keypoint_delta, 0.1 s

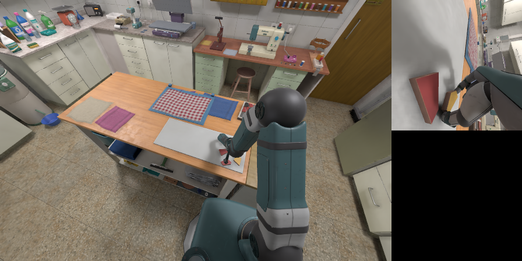R 196 749 475, 43 82 37, -63 -2 78, 30, tips 15 15 124, 15 76 126, 6 44 73. Base. Head 19 53. Camera 772, 0 80 60, 100 0 0

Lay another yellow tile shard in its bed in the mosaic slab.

R509492515471517481497517463t500504499i500495499m500500497 B500500500
